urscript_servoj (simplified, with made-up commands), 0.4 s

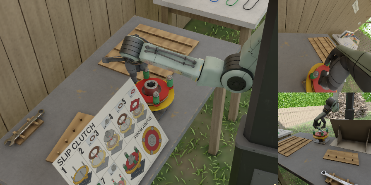R joints -96 20 85 -36 -95 72, 137 563 176, 0 -1 -100, 96 30 0, 13, tips 22 34 129, 23 79 131, 8 53 90, -13 48 79. Torso joints 833. Base. Camera -866 82 1149, 66 31 -69, 37 -93 -6
servoj([-1.6766, 0.3431, 1.4826, -0.6332, -1.6654, 1.2594])
rq_move(226)
set_thumb([0.022, 0.034, 0.129])
set_index([0.023, 0.079, 0.131])
set_middle([0.008, 0.053, 0.090])
set_ring([-0.013, 0.048, 0.079])
set_torso([0.833])
set_base([0.000, 0.000, 0.0000])

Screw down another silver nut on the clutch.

servoj([-1.5387, 0.2025, 1.6718, -0.3998, -1.3653, 0.6708])
set_base([0.000, 0.000, 0.0002])
